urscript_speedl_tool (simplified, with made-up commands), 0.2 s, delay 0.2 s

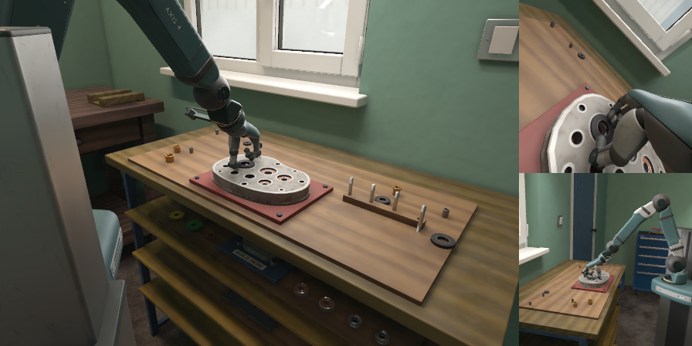R -34 335 790, 1 100 1, 65 -1 76, 22, tips 16 21 106, 17 72 106, 6 44 74. Base. Camera 385, 0 41 91, 100 -1 0

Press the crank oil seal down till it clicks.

speedl(in_tool([0.000, -0.004, 0.017, 0.00, 0.00, 0.00]), a=5)
rq_move(207)
set_thumb([0.001, 0.008, -0.004])
set_index([0.004, -0.005, -0.004])
set_middle([0.000, -0.003, -0.010])
set_base([0.000, 0.000, 0.00])
